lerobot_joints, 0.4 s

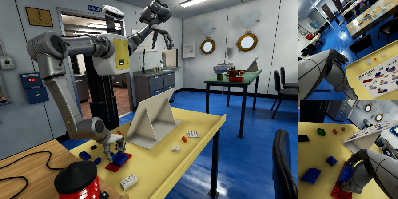R joints 27 88 -102 89 3 36 21, 300 -524 31, 1 1 -100, 20 98 1, 57, tips 13 15 134, 26 88 135, 8 88 135, -11 47 60. L joints 121 44 -81 114 -87 78 -94, 432 -41 542, -9 5 -99, -97 21 10, 104, tips 9 10 133, 25 -112 135, 6 -113 135, -11 -113 131. Torso joints 822. Base. Camera 683 -1054 477, -32 91 -27, 95 31 -8
{"right_j1.pos": 26.9, "right_j2.pos": 88.0, "right_j3.pos": -102.0, "right_j4.pos": 89.1, "right_j5.pos": 2.6, "right_j6.pos": 35.6, "right_j7.pos": 21.3, "right_grip.pos": 55, "right_thumb_x.pos": 12.7, "right_thumb_y.pos": 14.9, "right_thumb_z.pos": 133.9, "right_index_x.pos": 26.2, "right_index_y.pos": 87.9, "right_index_z.pos": 135.1, "right_middle_x.pos": 7.7, "right_middle_y.pos": 88.2, "right_middle_z.pos": 135.0, "right_ring_x.pos": -10.7, "right_ring_y.pos": 47.0, "right_ring_z.pos": 60.1, "left_j1.pos": 121.5, "left_j2.pos": 44.0, "left_j3.pos": -81.0, "left_j4.pos": 114.5, "left_j5.pos": -87.1, "left_j6.pos": 78.4, "left_j7.pos": -94.5, "left_grip.pos": 100, "left_thumb_x.pos": 8.8, "left_thumb_y.pos": 9.9, "left_thumb_z.pos": 133.1, "left_index_x.pos": 24.9, "left_index_y.pos": -112.5, "left_index_z.pos": 134.8, "left_middle_x.pos": 6.5, "left_middle_y.pos": -112.6, "left_middle_z.pos": 135.3, "left_ring_x.pos": -11.4, "left_ring_y.pos": -113.2, "left_ring_z.pos": 131.3, "t1.pos": 821.6, "forward.pos": 0.0, "left.pos": 0.0, "turn_left.pos": 0.0}

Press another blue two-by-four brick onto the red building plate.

{"right_j1.pos": 26.0, "right_j2.pos": 85.8, "right_j3.pos": -101.8, "right_j4.pos": 86.6, "right_j5.pos": 3.4, "right_j6.pos": 36.0, "right_j7.pos": 20.5, "right_grip.pos": 41, "right_thumb_x.pos": 16.8, "right_thumb_y.pos": 58.1, "right_thumb_z.pos": 121.1, "right_index_x.pos": 23.8, "right_index_y.pos": 65.7, "right_index_z.pos": 131.4, "right_middle_x.pos": 6.0, "right_middle_y.pos": 64.8, "right_middle_z.pos": 129.1, "right_ring_x.pos": -10.7, "right_ring_y.pos": 46.4, "right_ring_z.pos": 60.2, "left_j1.pos": 121.5, "left_j2.pos": 43.6, "left_j3.pos": -81.0, "left_j4.pos": 113.9, "left_j5.pos": -87.0, "left_j6.pos": 78.5, "left_j7.pos": -94.7, "left_grip.pos": 100, "left_thumb_x.pos": 8.8, "left_thumb_y.pos": 9.9, "left_thumb_z.pos": 133.1, "left_index_x.pos": 24.9, "left_index_y.pos": -112.5, "left_index_z.pos": 134.8, "left_middle_x.pos": 6.5, "left_middle_y.pos": -112.5, "left_middle_z.pos": 135.3, "left_ring_x.pos": -11.4, "left_ring_y.pos": -113.2, "left_ring_z.pos": 131.3, "t1.pos": 820.7, "forward.pos": 0.0, "left.pos": 0.0, "turn_left.pos": 0.0}
